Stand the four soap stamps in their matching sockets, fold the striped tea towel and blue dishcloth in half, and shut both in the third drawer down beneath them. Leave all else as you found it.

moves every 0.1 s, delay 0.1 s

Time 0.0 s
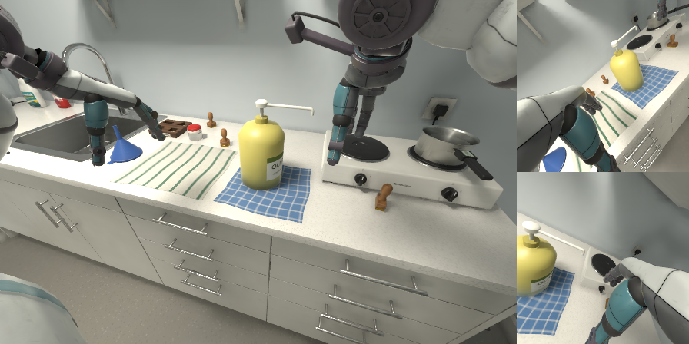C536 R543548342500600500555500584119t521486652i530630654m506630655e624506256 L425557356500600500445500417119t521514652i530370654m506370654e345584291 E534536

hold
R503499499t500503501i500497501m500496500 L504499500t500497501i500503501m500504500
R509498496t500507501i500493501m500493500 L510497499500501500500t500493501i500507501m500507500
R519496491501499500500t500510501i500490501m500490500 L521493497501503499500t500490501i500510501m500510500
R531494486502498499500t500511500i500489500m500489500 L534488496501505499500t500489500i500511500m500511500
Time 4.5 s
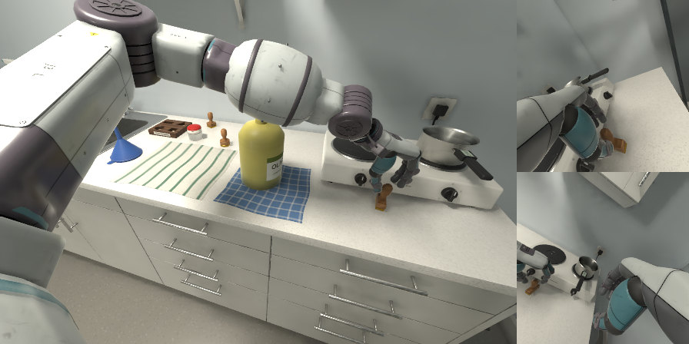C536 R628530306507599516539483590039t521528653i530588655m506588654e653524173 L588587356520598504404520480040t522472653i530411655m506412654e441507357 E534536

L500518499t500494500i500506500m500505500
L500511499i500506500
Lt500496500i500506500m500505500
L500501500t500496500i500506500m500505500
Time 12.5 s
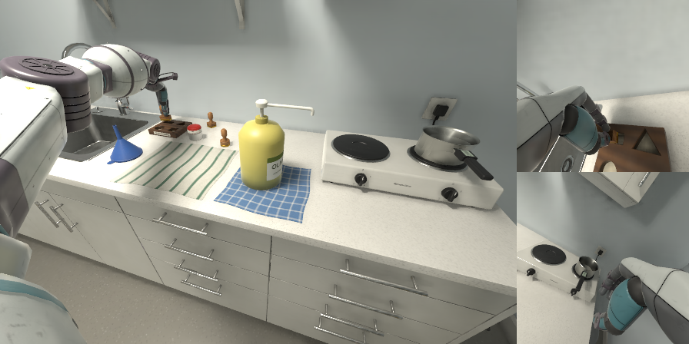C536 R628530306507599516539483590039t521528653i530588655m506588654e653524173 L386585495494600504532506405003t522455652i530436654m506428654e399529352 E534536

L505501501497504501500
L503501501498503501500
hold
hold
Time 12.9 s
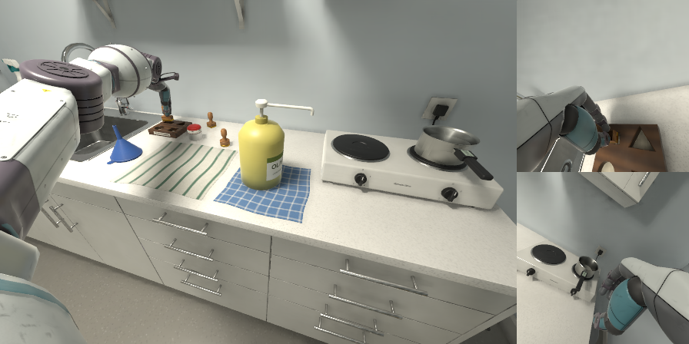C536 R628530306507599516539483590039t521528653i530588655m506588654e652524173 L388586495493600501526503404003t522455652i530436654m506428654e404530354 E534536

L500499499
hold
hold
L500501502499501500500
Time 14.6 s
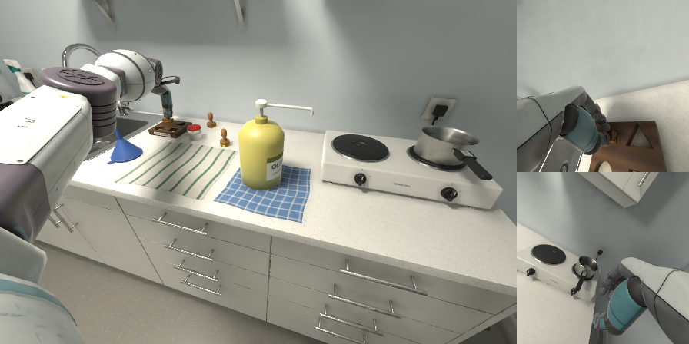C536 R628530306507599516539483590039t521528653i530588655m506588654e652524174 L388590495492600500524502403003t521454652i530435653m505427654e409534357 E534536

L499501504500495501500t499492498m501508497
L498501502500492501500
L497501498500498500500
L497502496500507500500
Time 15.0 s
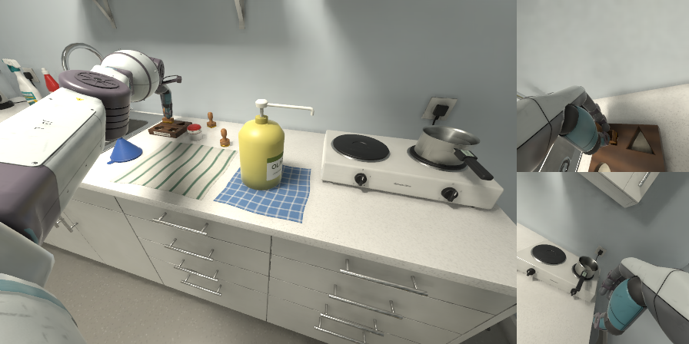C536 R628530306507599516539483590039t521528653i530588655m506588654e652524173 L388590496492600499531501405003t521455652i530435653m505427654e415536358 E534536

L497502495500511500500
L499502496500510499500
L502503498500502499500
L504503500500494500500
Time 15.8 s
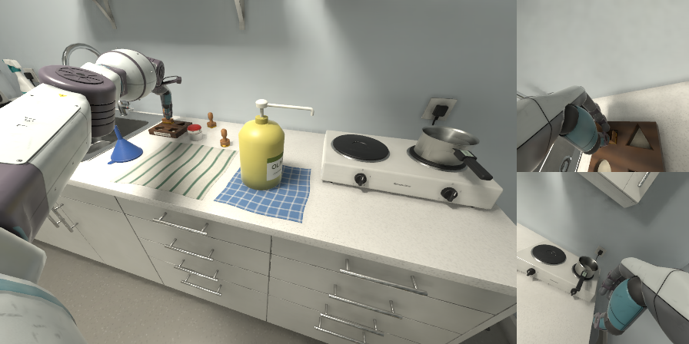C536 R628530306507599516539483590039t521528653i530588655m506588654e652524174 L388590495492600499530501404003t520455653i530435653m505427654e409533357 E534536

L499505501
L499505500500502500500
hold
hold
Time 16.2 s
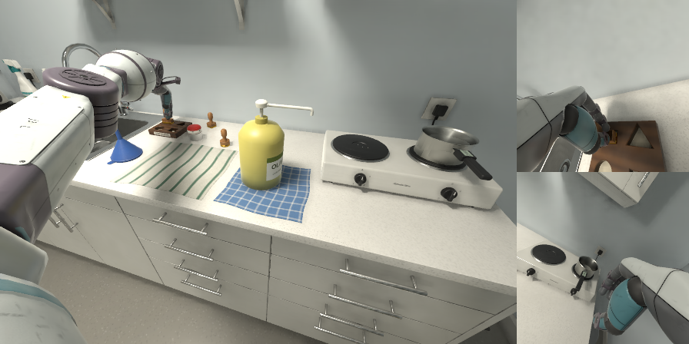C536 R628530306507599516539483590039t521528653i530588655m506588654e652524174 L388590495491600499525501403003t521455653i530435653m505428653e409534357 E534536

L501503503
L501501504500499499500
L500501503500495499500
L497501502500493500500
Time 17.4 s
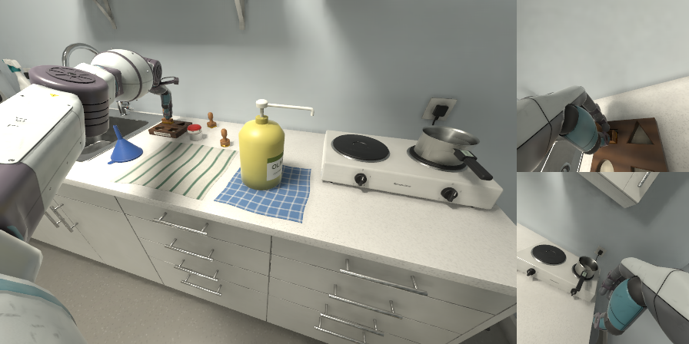C536 R628530306507599516539483590039t521528653i530588655m506588654e653524174 L388590495492600500523502403003t521455653i530435653m505427654e406533355 E534536

L501504503500498500500
L500505503500505500500
L499504501500505500500
hold
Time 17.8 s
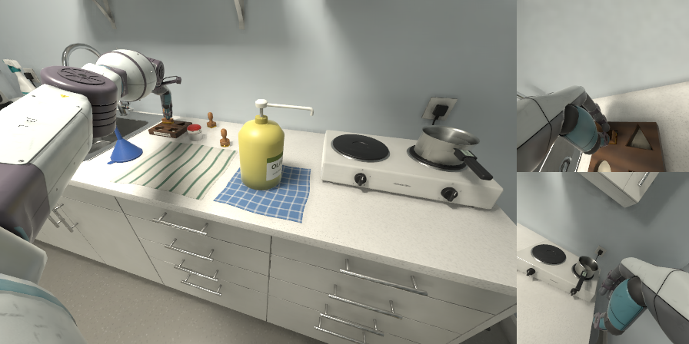C536 R628530306507599516539483590039t521528653i530588655m506588654e652524174 L388590495492600499527502404003t520455653i530435653m505428654e410534357 E534536

hold
L500505501
hold
hold
L499500501
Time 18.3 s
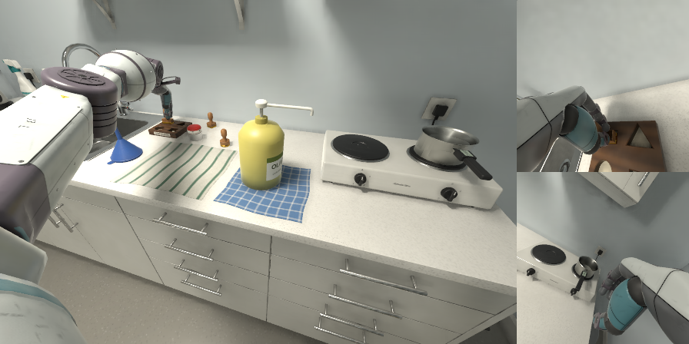C536 R628530306507599516539483590039t521528653i530588655m506588654e652524174 L388590495491600499525502403003t521455653i530435653m505428654e409534357 E534536

L499495501
L500491501
L501489500
L501492499
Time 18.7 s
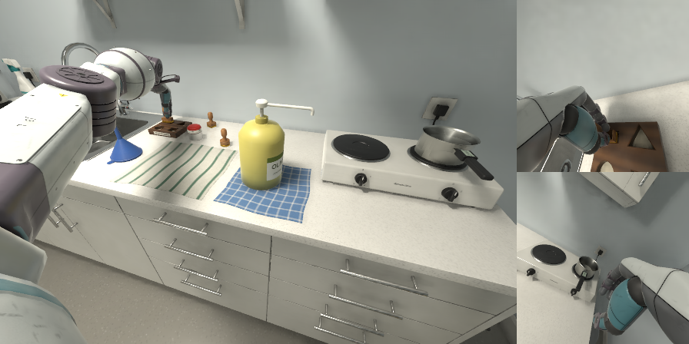C536 R628530306507599516539483590039t521528653i530588655m506588654e653524173 L388588495492600499525501403003t521455653i530435653m505428654e409533356 E534536

hold
hold
hold
hold
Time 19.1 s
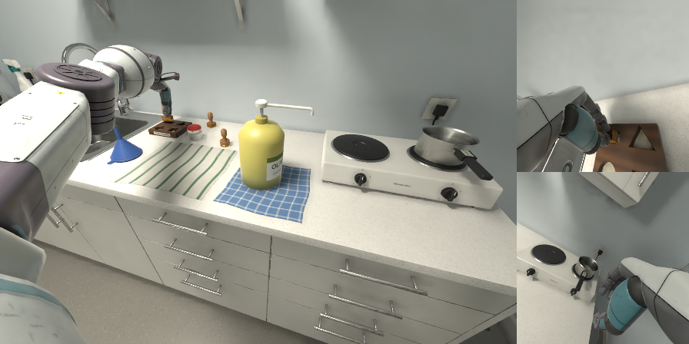C536 R628530306507599516539483590039t521528653i530588655m506588654e653524173 L388586495492600500525502403003t521455653i530435653m505428654e409532356 E534536

L499501502500502500500
L499503504500504500500
L501505503
L501506501
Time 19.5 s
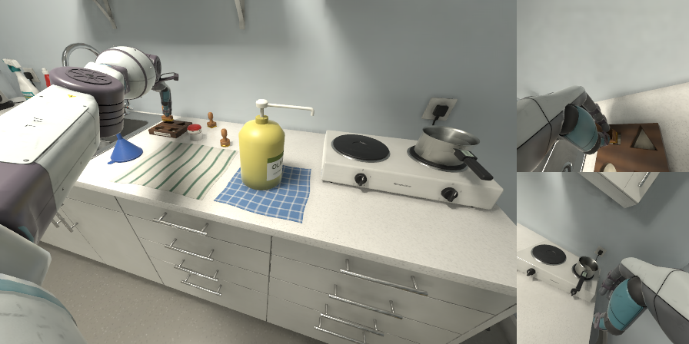C536 R628530306507599516539483590039t521528653i530588655m506588654e653524174 L388587496492600500522502403003t521455653i530435653m505428654e415535358 E534536

L499505500
L499505499
L500506500
L500506500
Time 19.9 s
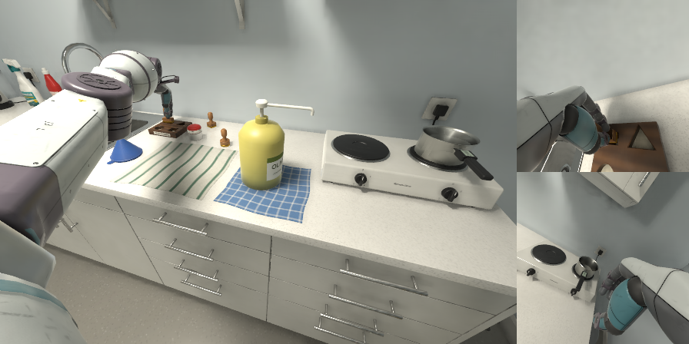C536 R628530306507599516539483590039t521528653i530588655m506588654e653524173 L388590496492600500522501402003t521455653i530435653m505428654e415536358 E534536

L501505500t500491497i500502500
hold
L500500500
hold
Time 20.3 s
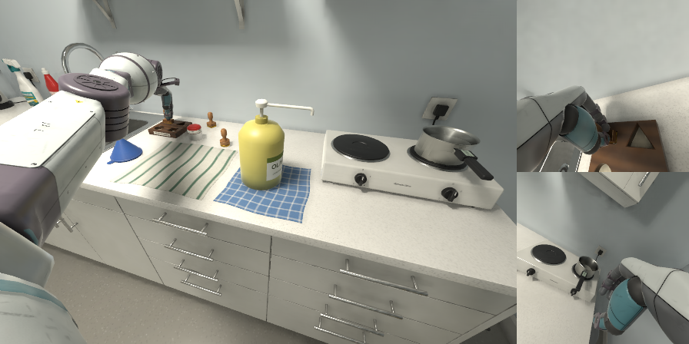C536 R628530306507599516539483590039t521528653i530588655m506588654e653524173 L388592496492600500522502402003t521455653i530436654m505427654e414537358 E534536

hold
L500503500
L500507500t500493498m501506498
L500505500t500498499i500501500m500502499
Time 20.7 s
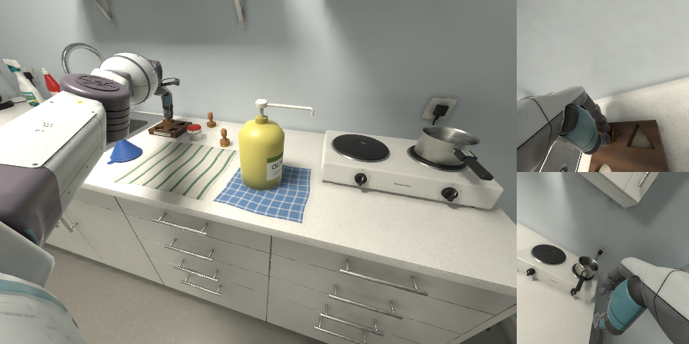C536 R628530306507599516539483590039t521528653i530588655m506588654e652524173 L388592496492600500522502402003t521455653i530436654m505427654e414537358 E534536

L500500500t500501500i500499500m500499500
hold
Li500498500m500499500
L499499498t500501500i500498500m500499500
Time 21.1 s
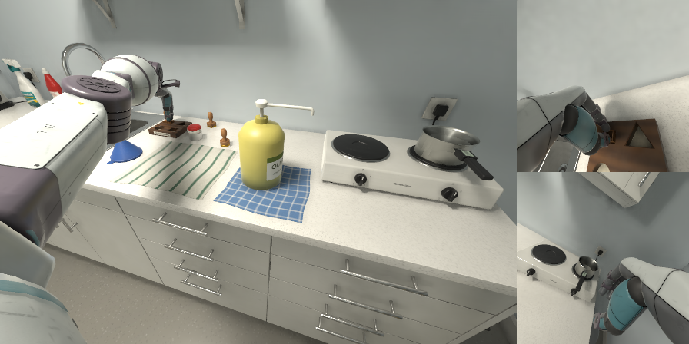C536 R628530306507599516539483590039t521528653i530588655m506588654e653524173 L388593496492600500522502402005t521456653i530435654m505426654e415538358 E534536

L499500497t500503500i500496500m500497500
L498500497t500508500i500489500m500493499
Lt500511500i500483500m500490500
Lt500512500i500480500m500489500
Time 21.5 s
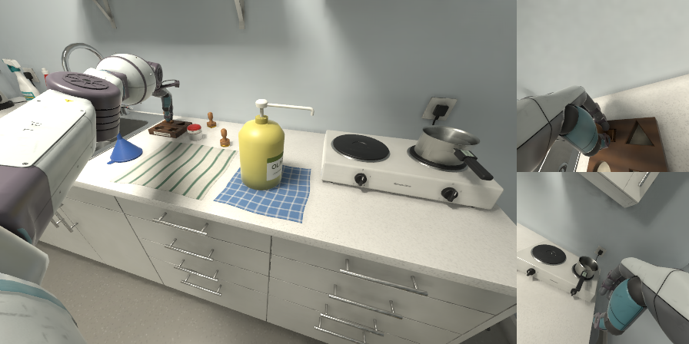C536 R628530306507599516539483590039t521528653i530588655m506588654e653524174 L387593495492600500522502402012t521459653i530430654m505423654e410536357 E534536

Lt500511501i500486501m500489501
Lt500506500m500494500
Lm500498500
L500499499m500501500
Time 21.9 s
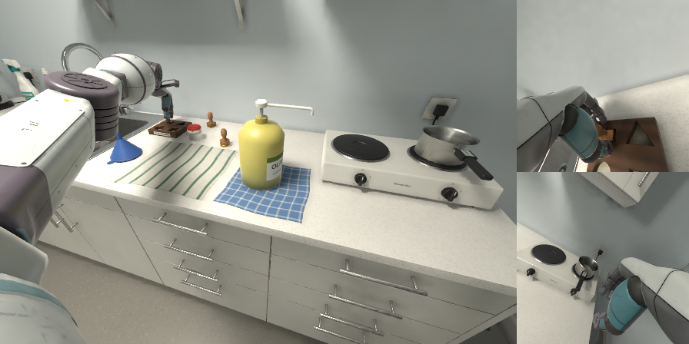C536 R628530306507599516539483590039t521528653i530588655m506588654e652524173 L387593495492600500522502402042t521472653i530411655m505410654e409536356 E534536

L500493500
L500485500
L501474500
L500463499
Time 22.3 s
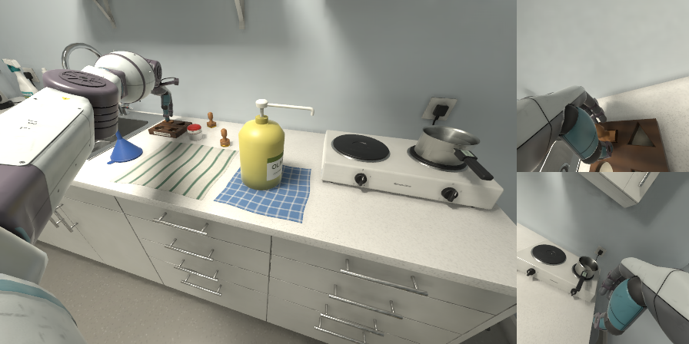C536 R628530306507599516539483590039t521528653i530588655m506588654e653524173 L387590495492600500522502402042t521473653i530411655m505410654e409534356 E534536

L504458498500501500500
L509460495500503500500i500501500m500501500
L516473490500506500500t501498500i500503500
L522487486500509499500t500500501i500501500
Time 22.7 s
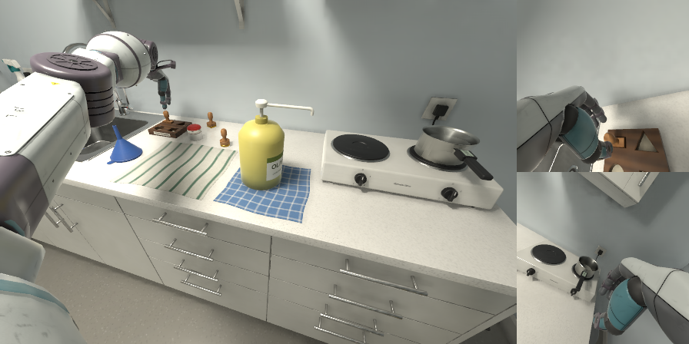C536 R628530306507599516539483590039t521528653i530588655m506588654e652524173 L389574495492600500520502402042t521473653i530411655m505411654e408526355 E534536

L527495484500510499500
L536499480500513498500
L545502475500516498500
L549503473500518497500
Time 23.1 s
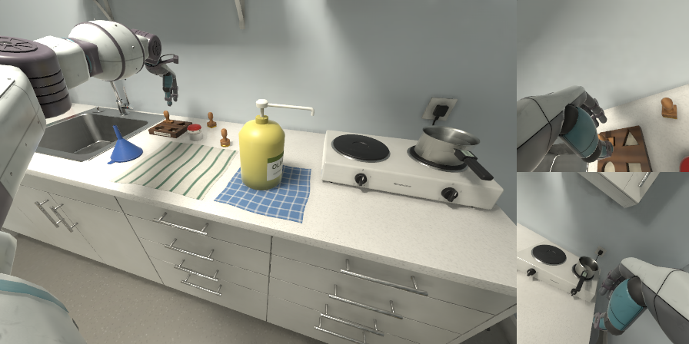C536 R628530306507599516539483590039t521528653i530588655m506588654e653524173 L402570488492600502505502400041t521473654i530412655m505411654e392520347 E534536

L549503473499518497500
L548503473499518497500
L549503473500518497500e485508492
L548504473500518497500
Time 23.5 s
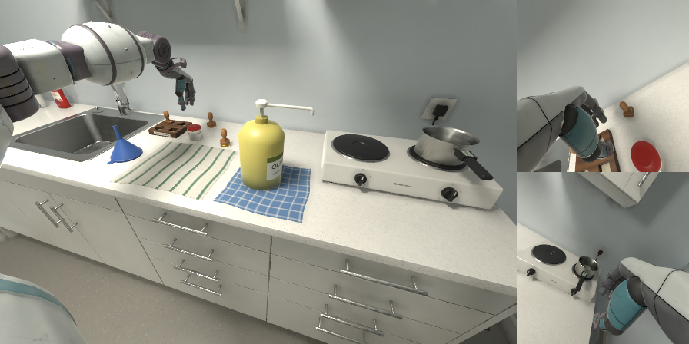C536 R628530306507599516539483590039t521528653i530588655m506588654e653524174 L422570477495600504478503402041t521473654i530412655m505411654e381521341 E534536

L548504474499518497500
L548504474499518498500
L549503474499517498500
L549503474499517497500
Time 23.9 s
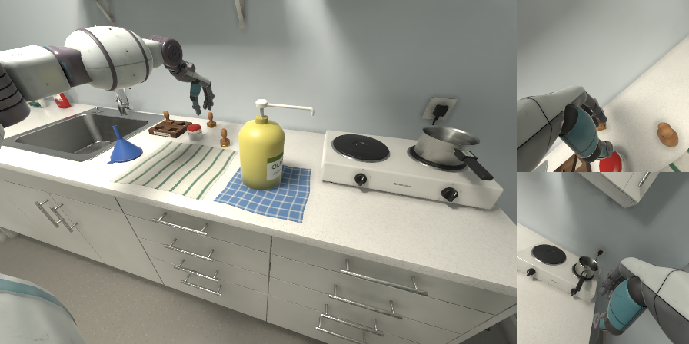C536 R628530306507599516539483590039t521528653i530588655m506588654e653524174 L443572465498600506454504411041t521473654i530412655m505411654e378523339 E534536

L549503474499518497500
L548504474500518498500e505504504
L548504474500518498500e507506506
L548504474499518497500e510502507
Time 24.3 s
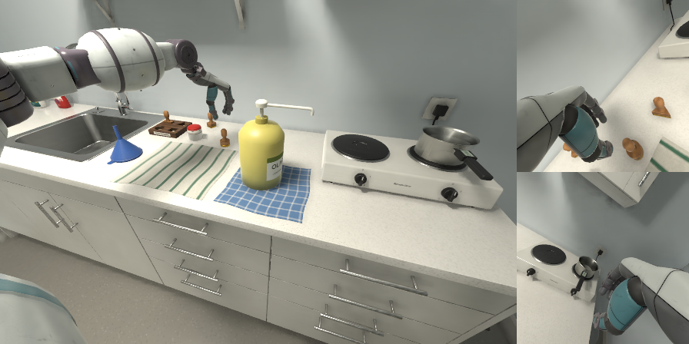C536 R628530306507599516539483590039t521528653i530588655m506588654e653524174 L464573454502600506433506426041t521473654i530412655m505411654e379523340 E534536

L548503474499517497500e512501508
L545503476499516498500
L541503479500515498500
L529503485500511498500
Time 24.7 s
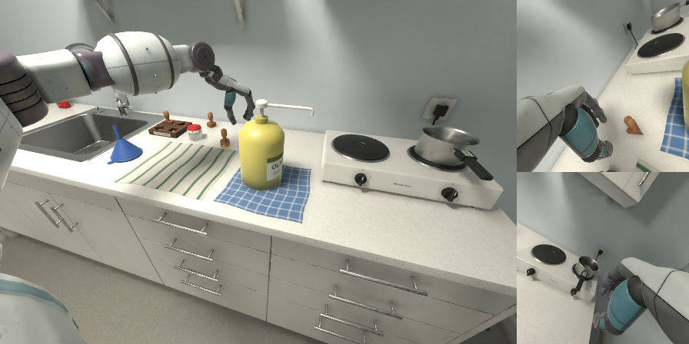C536 R628530306507599516539483590039t521528653i530588655m506588654e653524174 L485574443505600505416507446041t521473654i530412655m505411654e384524343 E534536

L518502491499507499500
L508501496499503499500
hold
L500500500
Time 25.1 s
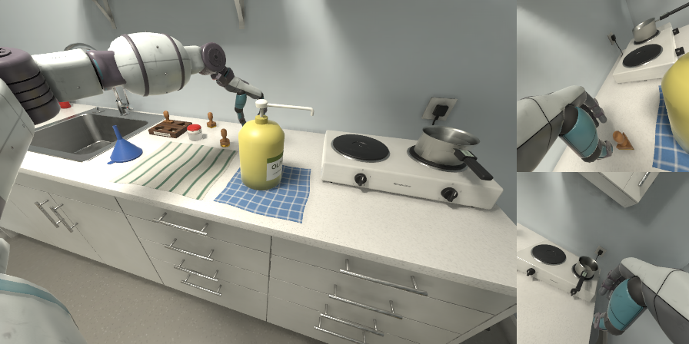C536 R628530306507599516539483590039t521528653i530588655m506588654e652524173 L494575438507600504411508456041t521473654i530412655m505411654e387523345 E534536

hold
L500501499
L502506497
L503512495
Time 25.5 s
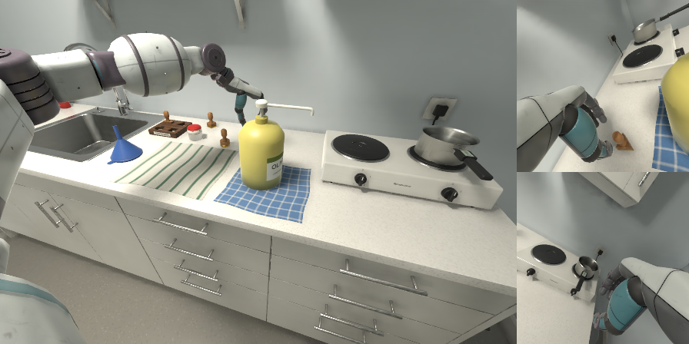C536 R628530306507599516539483590039t521528653i530588655m506588654e652524173 L494575438508600504411509455041t521473654i530412655m505411654e387524345 E534536

L504520493
L504526493
L503529495
L501528498t500497500i500502500m500502500
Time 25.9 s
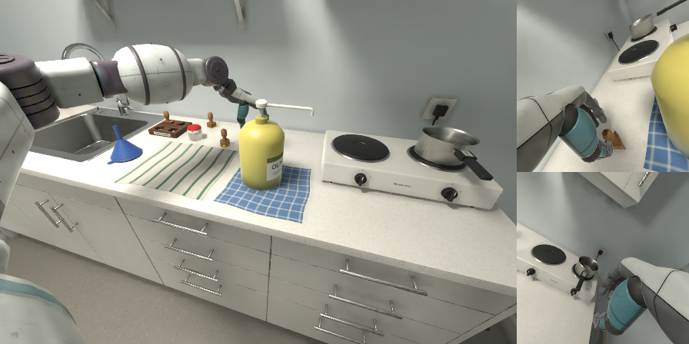C536 R628530306507599516539483590039t521528653i530588655m506588654e653524173 L496584435507600504411508456041t521473654i530412655m505411654e386525345 E534536

L500523500t500493500i500506500m500505500
L500516500
L500508500t500494500i500506500m500505500
L500503500t500495500i500506500m500505500
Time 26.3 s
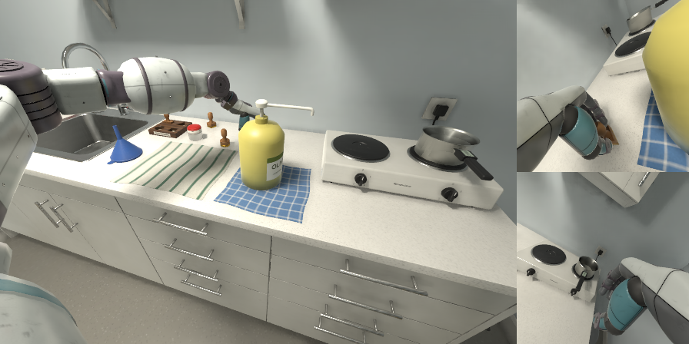C536 R628530306507599516539483590039t521528653i530588655m506588654e653524173 L496593435508600504411509455030t521467654i530417655m505416654e386528346 E534536

Lt500494500i500506500m500505500
Lt500494500i500506500m500505500
Lt500494500i500506500m500505500
Lt500494500i500506500m500505500
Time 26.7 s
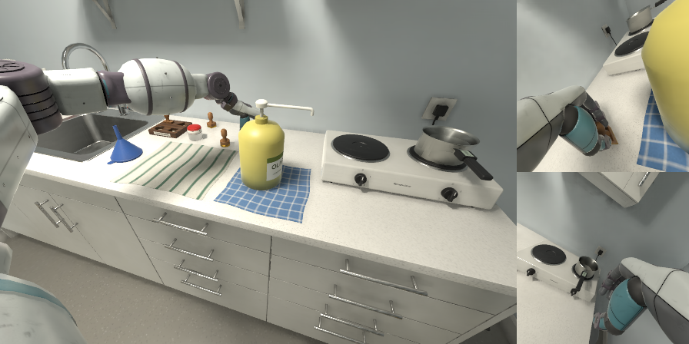C536 R628530306507599516539483590039t521528653i530588655m506588654e653524173 L496594435508600504411509455017t521460654i530424655m505422654e386528346 E534536

Lt500494499i500507499m500505500
Lt500499499i500501499m500502500
Lt500494498i500504499m501501499
Lt501490497i500505498m501502498
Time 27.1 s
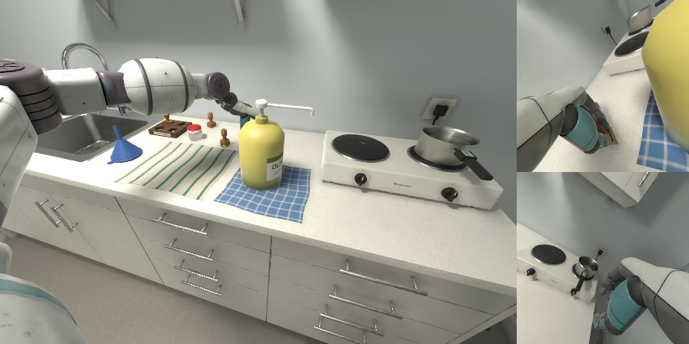C536 R628530306507599516539483590039t521528653i530588655m506588654e653524173 L496594435508600504411509455010t522457654i530428655m505425655e386528346 E534536

Lt501487496i499508498m501503498
Lm500504498
L500498500t500491497m500505498
L500493500i500505498
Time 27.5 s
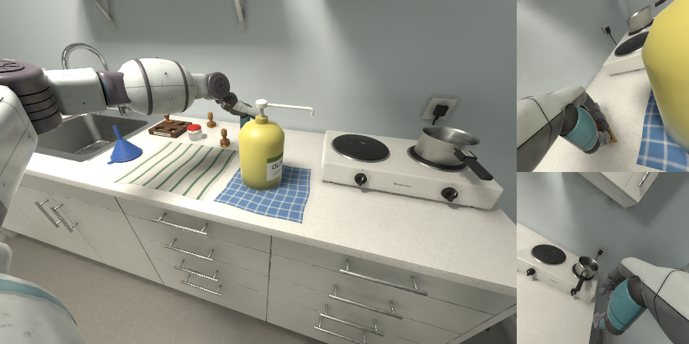C536 R628530306507599516539483590039t521528653i530588655m506588654e653524173 L496594435508600504411509455005t522453652i530431654m506425654e386528346 E534536

L499487501
L495478505500497500500
L488472511500493500500
L478473520500488500500e495493496
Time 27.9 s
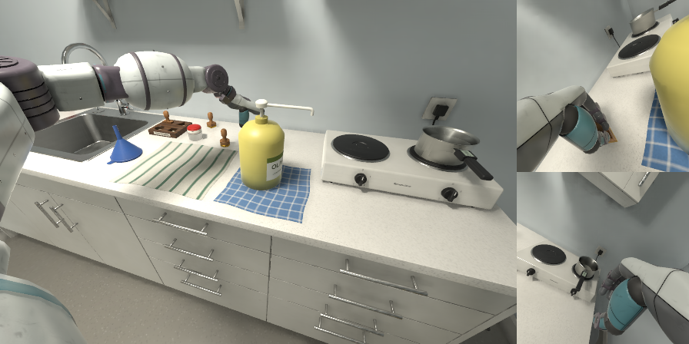C536 R628530306507599516539483590039t521528653i530588655m506588654e652524173 L494586437508600504412509453004t522453652i530432654m506425654e386526345 E534536

L469479529500484501500e495495496
L465482533500482501500e496496497
L466481534501482501500
L465483533501482501500
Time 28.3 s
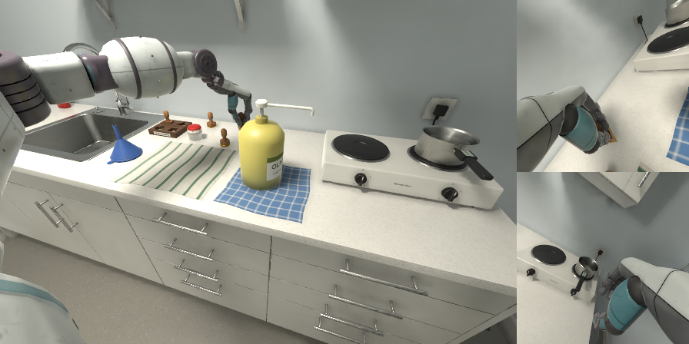C536 R628530306507599516539483590039t521528653i530588655m506588654e653524173 L481577449506600505426508433004t522453652i530432654m506425654e384524343 E534536

L464483532501481501500
L461486531500481502500
L459489531501482502500
L457493530501482502500
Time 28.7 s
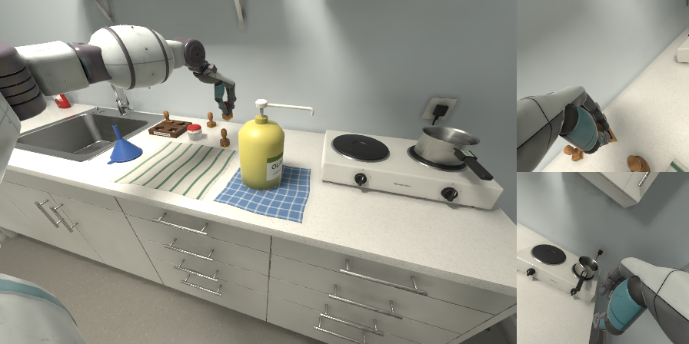C536 R628530306507599516539483590039t521528653i530588655m506588654e653524174 L464571463503600506447507416004t522453652i530432654m506425654e384520343 E534536

L455496528501482501500
L453499526501483501500e500502501
L452503524501484502500
L451507521501485502500
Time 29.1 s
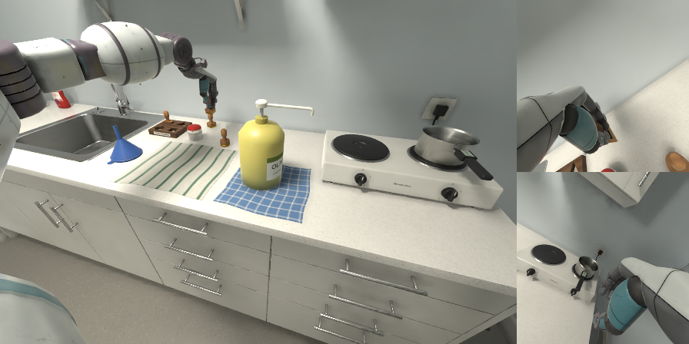C536 R628530306507599516539483590039t521528653i530588655m506588654e652524174 L444569474501600507470507405004t522453652i530432654m506425654e385519343 E534536

L451509519501485501500
L450510518500486501500
L451512518500486502500
L453512517501487502500t500493498m500506498
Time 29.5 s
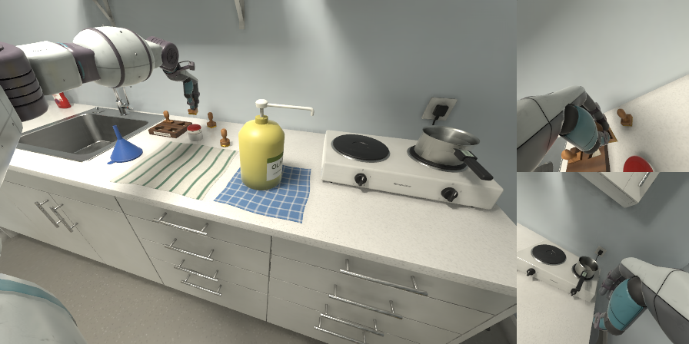C536 R628530306507599516539483590039t521528653i530588655m506588654e653524173 L423573482498600506491506401004t522453652i530432654m506425654e385521344 E534536

L457513515501488501500
L467516511501491501500
L480520507501494501500
L491519504
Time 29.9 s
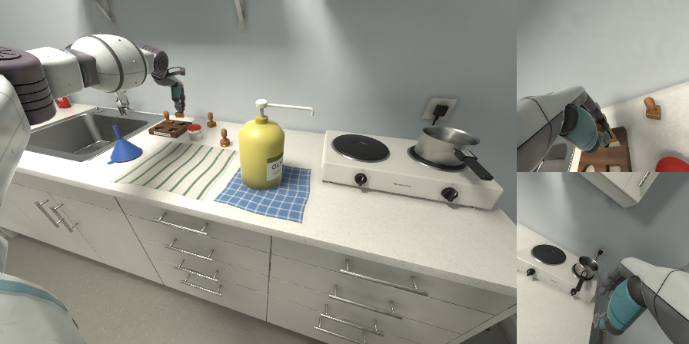C536 R628530306507599516539483590039t521528653i530588655m506588654e653524173 L406580488497600506506507400004t522453652i530432654m505426654e387523345 E534536

L498516502
L500509500500500501500
hold
hold
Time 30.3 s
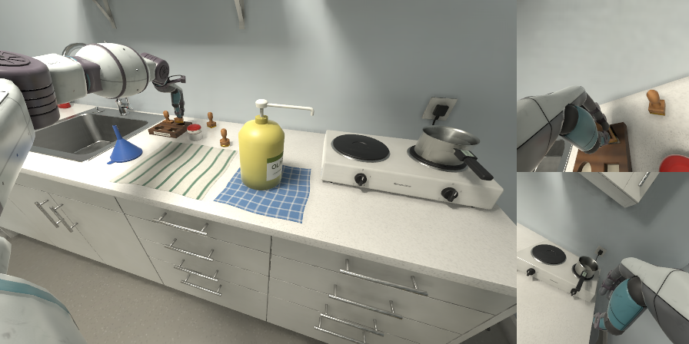C536 R628530306507599516539483590039t521528653i530588655m506588654e653524173 L405585488496600507508507401004t522453652i530432654m505426654e388525346 E534536

L500502502500504500500
L499506503500508500500
L499507503500506500500
L500505501
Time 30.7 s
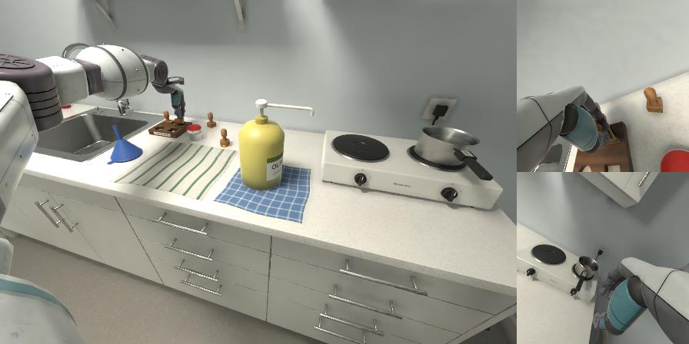C536 R628530306507599516539483590039t521528653i530588655m506588654e652524173 L405587489496600507501507400004t522453652i530432654m505426654e389526347 E534536

L500505500
L499506499
L500506499
L500506500
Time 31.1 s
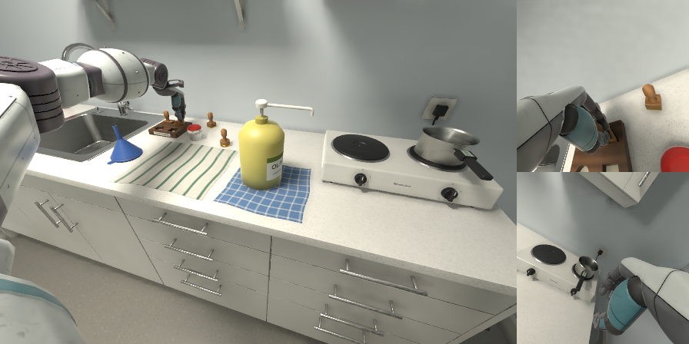C536 R628530306507599516539483590039t521528653i530588655m506588654e652524174 L405590489496600507500507400004t522453652i530432654m505426654e389527347 E534536

Li500503499m501506497
L500501500
hold
hold
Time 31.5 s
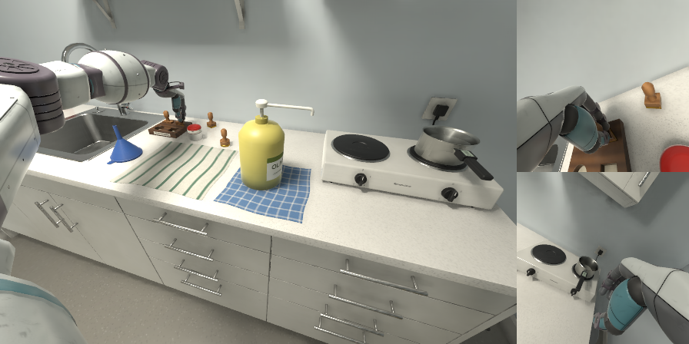C536 R628530306507599516539483590039t521528653i530588655m506588654e653524173 L405591489496600507500507400004t522453652i530432653m505426654e389528347 E534536

L500503500
L500506500t500494499i500502500m501505498
L500505500t500498500i500501500m500502500
L500501500t500501500i500499500m500499500
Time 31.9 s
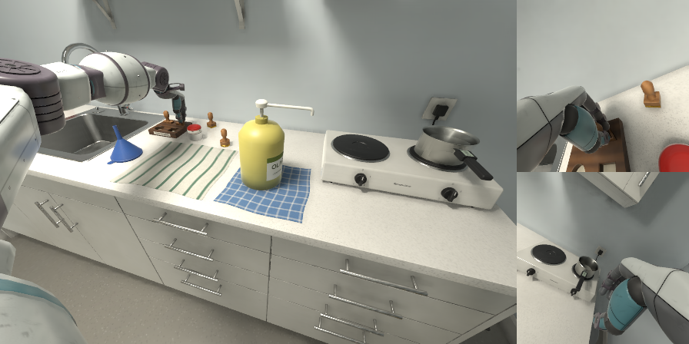C536 R628530306507599516539483590039t521528653i530588655m506588654e653524173 L405593489496600507500507400004t522453653i530432654m506426654e389528347 E534536

hold
Lt500501499m500499499
L501499501i500498500m500499500
Lt500503500i500496500m500497500
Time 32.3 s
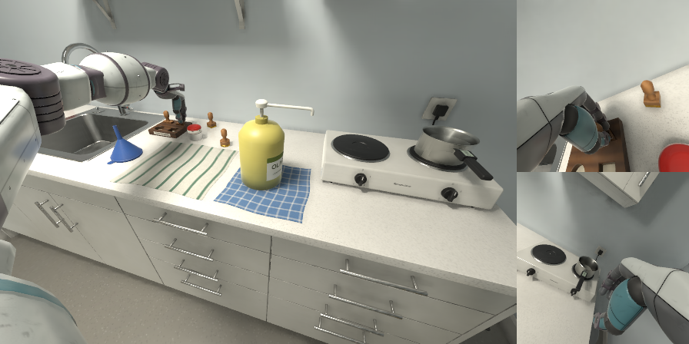C536 R628530306507599516539483590039t521528653i530588655m506588654e653524173 L405593489496600507500507400007t522455652i530431654m505424654e389528347 E534536

L501499501t499509500i500489500m500493500
Lt499515501i500487501m500488500
Lt499514501i500486501m500488500
Lt500511501i500489501
